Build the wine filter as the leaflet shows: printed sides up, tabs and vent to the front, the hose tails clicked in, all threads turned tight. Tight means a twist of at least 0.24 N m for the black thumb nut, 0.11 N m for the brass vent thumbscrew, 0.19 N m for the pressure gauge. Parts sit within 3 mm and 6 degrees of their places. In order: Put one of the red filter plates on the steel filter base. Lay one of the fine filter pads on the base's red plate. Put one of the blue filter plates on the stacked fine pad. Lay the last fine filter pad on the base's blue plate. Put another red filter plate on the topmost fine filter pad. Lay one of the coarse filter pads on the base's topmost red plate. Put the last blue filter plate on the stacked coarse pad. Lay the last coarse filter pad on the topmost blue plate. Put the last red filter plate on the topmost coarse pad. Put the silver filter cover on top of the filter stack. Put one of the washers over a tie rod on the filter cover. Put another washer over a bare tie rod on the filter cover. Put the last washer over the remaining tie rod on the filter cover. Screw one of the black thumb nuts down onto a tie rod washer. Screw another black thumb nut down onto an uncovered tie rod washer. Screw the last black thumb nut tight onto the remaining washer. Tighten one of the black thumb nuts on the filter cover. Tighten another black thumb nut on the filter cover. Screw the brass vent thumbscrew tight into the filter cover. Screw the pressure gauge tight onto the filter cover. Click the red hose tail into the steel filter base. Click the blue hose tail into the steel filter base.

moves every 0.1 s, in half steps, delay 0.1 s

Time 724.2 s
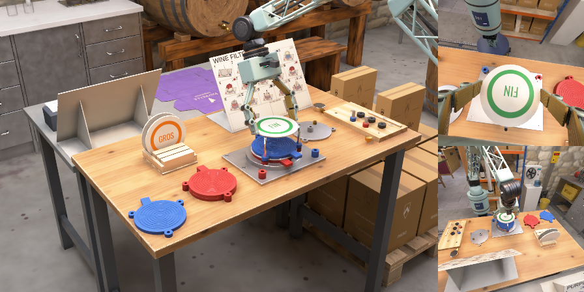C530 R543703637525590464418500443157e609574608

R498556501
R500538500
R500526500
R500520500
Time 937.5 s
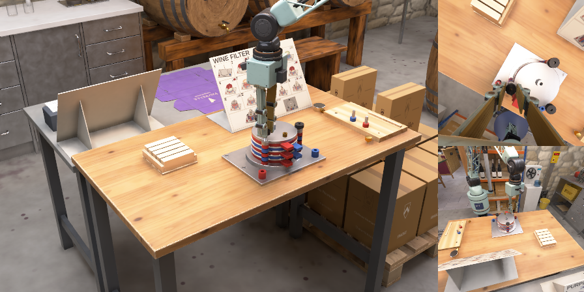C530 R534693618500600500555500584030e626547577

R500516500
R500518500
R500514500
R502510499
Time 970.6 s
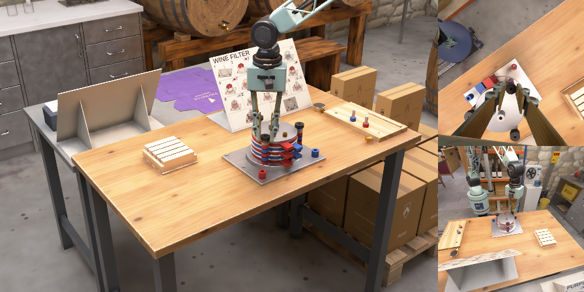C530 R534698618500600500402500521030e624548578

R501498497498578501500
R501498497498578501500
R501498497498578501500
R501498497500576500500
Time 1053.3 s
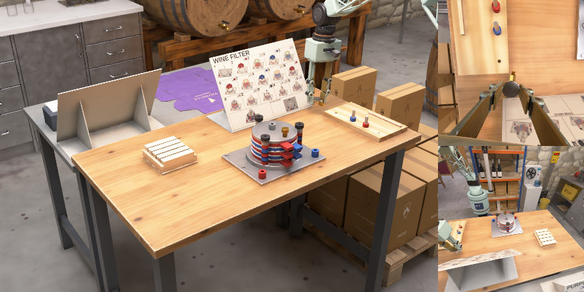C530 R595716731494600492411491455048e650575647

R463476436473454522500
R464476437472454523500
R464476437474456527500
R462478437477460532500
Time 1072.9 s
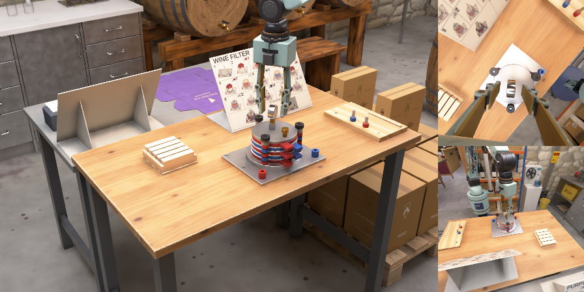C530 R541685640500600500592500462064e631546586

hold
hold
R500500500500502500460
R500500500500500500460
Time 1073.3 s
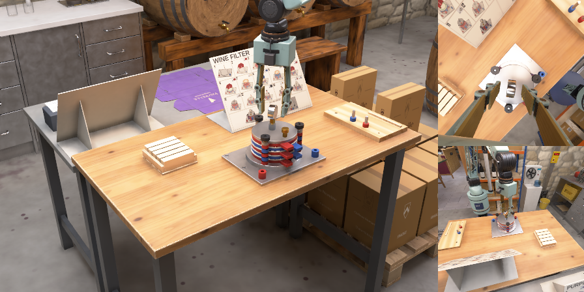C530 R541685640500600500593500463064e631546586

R500500500500500500460
R500500500500500500461
hold
hold
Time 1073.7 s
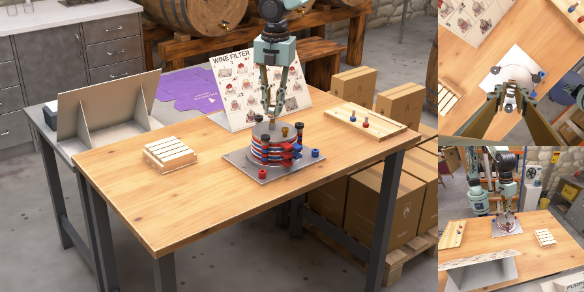C530 R541685640500600500593500463021e631546586

hold
hold
R500500500500516500500
R500500500500548500490
R500500500500570500500
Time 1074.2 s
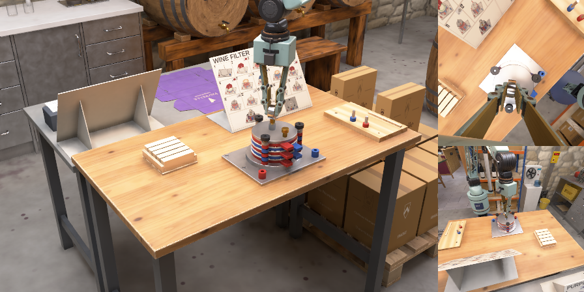C530 R541685640500600500589500454021e631546586

R500500500500578500500
R500500500500578500500
R502500499500578500500
R502500499500578500500
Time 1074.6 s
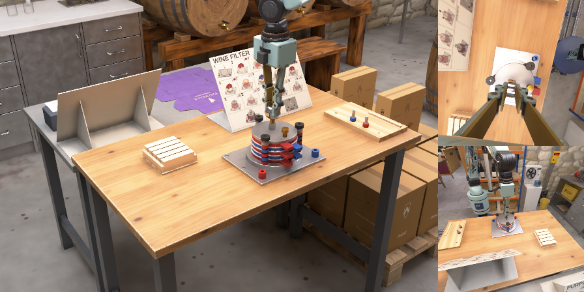C530 R541685640500600500554500416021e631546586

R502500499500578500500
R502500499500578500500
R502500499500578500500
R502500499500578500500
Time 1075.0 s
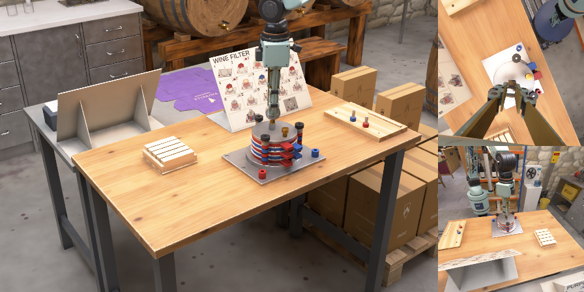C530 R541685640500600500495500400021e631546586

R502500499500578500500
R502500499500578500500
R501500497500578500500
R501500497498576501500
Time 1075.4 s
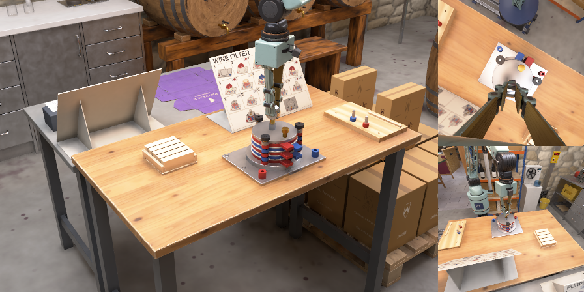C530 R541685640500600500439500421021e631546586

R501500497498576501500
R501500497500578500500
R501500497500578500500
R501500497498578501500
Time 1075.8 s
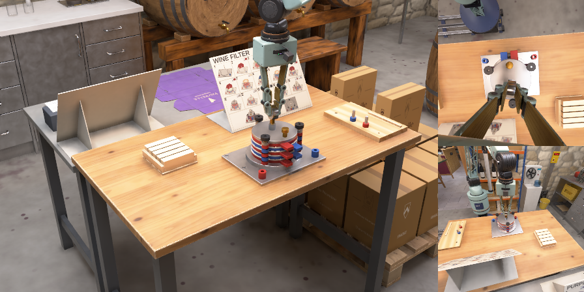C530 R541685640500600501405500470021e631546586

R501500497498578501500
R501500497500578500500
R501500497498578501500
R499500498498578501500
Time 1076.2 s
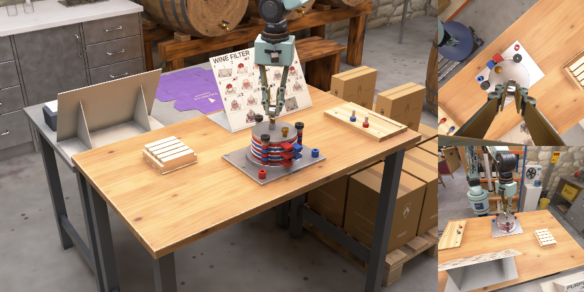C530 R541685640500600501405500530021e631546586

R499500498500578500500
R499500498498578501500
R499498498498578501500
R499498498500578500500
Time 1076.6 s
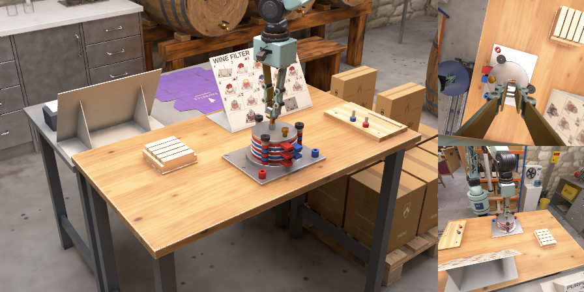C530 R541685640500600500445500584021e631546586

R499498498500576500500
R499498498498578501500
R499498498500578500500
R499498498500568500500
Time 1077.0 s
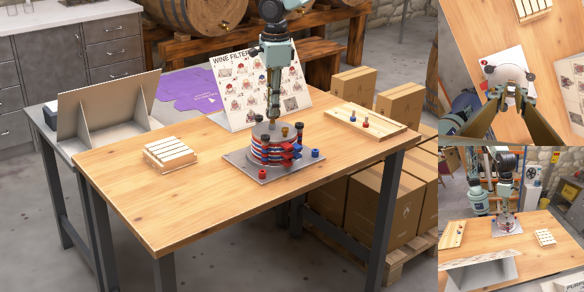C530 R541685640500600500495500600021e631546586

R499498498498554501500
R499498498498534501500
R499498498500514500500
hold
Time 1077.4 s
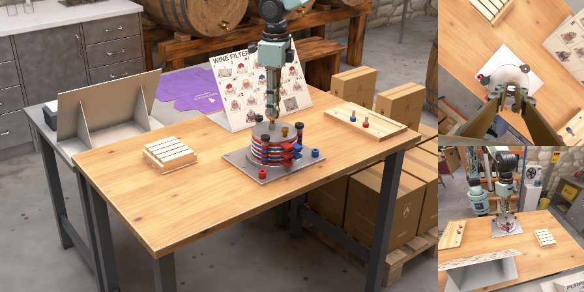C530 R541685640500600500536500593021e631546586

hold
R499498498500498500540
R499498498498498501540
R499498498498498501540
R500498500500500500540
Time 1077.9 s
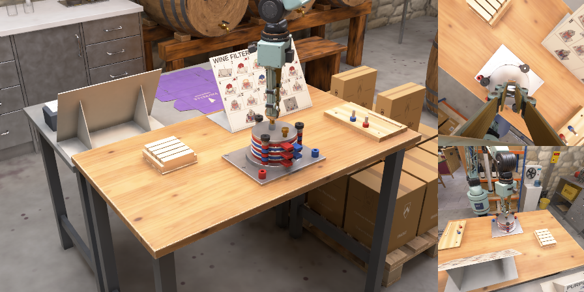C530 R541685640500600500538500593022e631546586

R500500500500500500530
hold
R500500500500498500500
R501500502500476500500
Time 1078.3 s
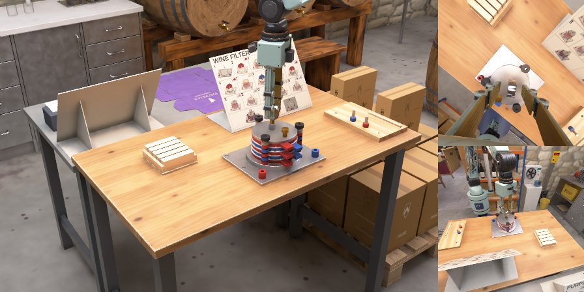C530 R541685640500600500537500593064e631546586

R500500500500444500500
R500500500500426500500
R500500500500422500500
R500500500500422500500
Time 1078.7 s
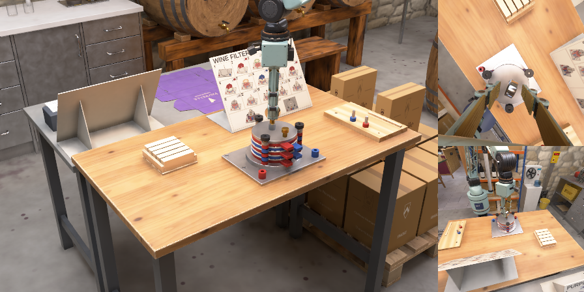C530 R541685640500600500502500600064e631546586

R500500500500422500500
R500500500500422500500
R500500500500422500500
R500500500500422500500
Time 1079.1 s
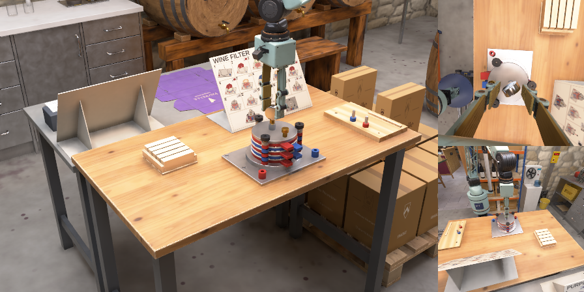C530 R541685640500600500444500583064e631546586

R500500500500424500500
R500500500500424500500
R500500500500422500500
R500500500500422500500
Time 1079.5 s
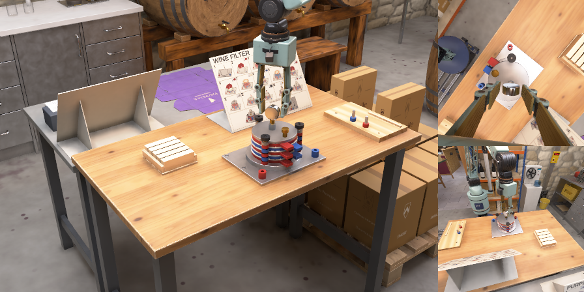C530 R541685640500600500407500536064e631546586

R500500500500424500500
R500500500500424500500
R500500500500422500500
R500500500500422500500
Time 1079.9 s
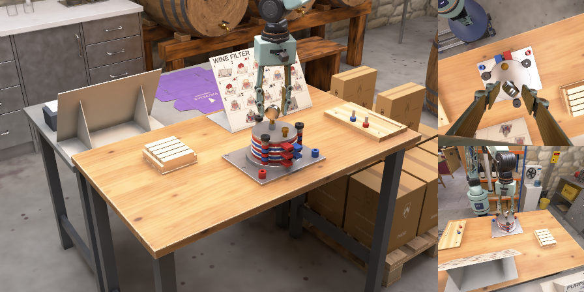C530 R541685640500600500403500476064e631546586

R500500500500424500500
R500500500500424500500
R500500500500422500500
R500500500500422500500
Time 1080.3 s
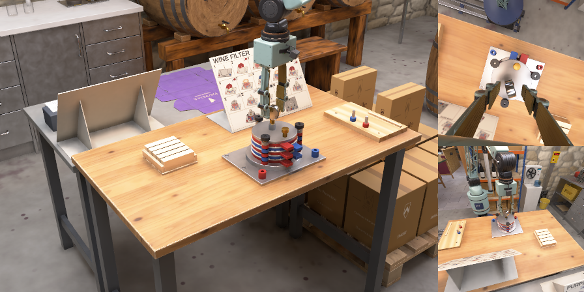C530 R541685640500600500434500425064e631546586

R500500500500422500500
R500500500500424500500
R500500500500424500500
R500500500500422500500
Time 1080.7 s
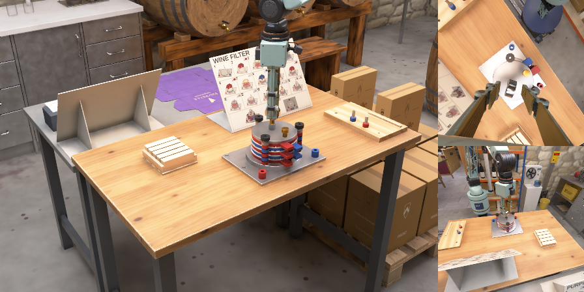C530 R541685640500600500489500401064e631546586

R500500500500422500500
R500500500500422500500
R500500500500424500500
R500500500500424500500
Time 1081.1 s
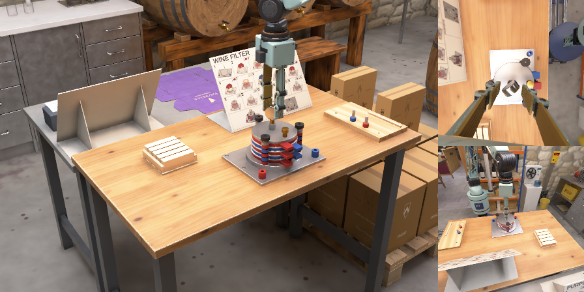C530 R541685640500600499548500412064e631546586

R500500500500422500500
R500500500501422502500
R500500500501422502500
R500500500500424500500
